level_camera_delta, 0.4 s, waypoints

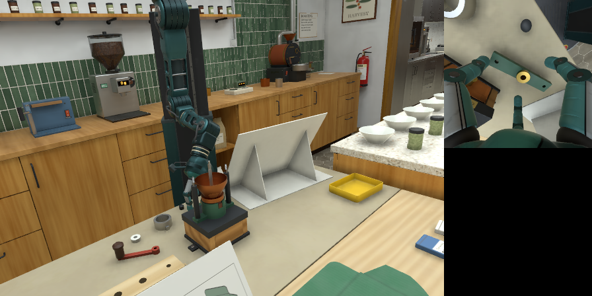R -110 488 912, 0 100 0, 58 0 81, 106, tips 0 -63 153, 52 30 153, -52 30 153. Base. Camera 1334, -3 32 95, 100 8 0

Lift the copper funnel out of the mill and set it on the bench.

R515357450501484499502t500501500i502501500m498501500 B500500500
